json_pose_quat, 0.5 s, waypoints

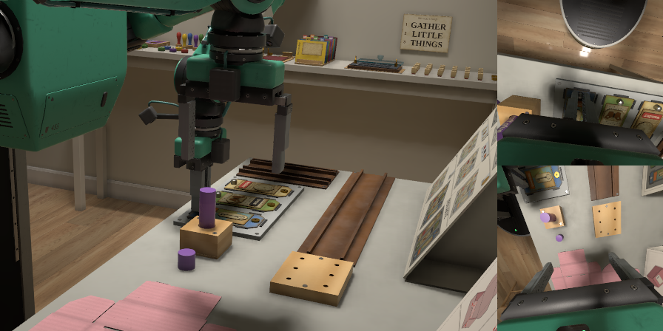R 551 -290 176, 0 0 -100, 100 0 0, 110. L 421 -82 23, 0 0 -100, 1 100 0, 10. Base. Camera 814 -1004 393, -31 91 -29, 94 33 5
{"right": {"position": [0.551, -0.290, 0.176], "rotation": [0.000, -0.707, -0.707, 0.000], "gripper": 0.110}, "left": {"position": [0.421, -0.082, 0.023], "rotation": [0.002, 0.003, 1.000, 0.000], "gripper": 0.010}, "base": [0.000, 0.000, 0.000]}

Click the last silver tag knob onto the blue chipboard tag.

{"right": {"position": [0.552, -0.291, 0.175]}, "left": {"position": [0.420, -0.082, 0.023], "rotation": [-0.001, 0.004, 1.000, 0.000], "gripper": 0.000}}
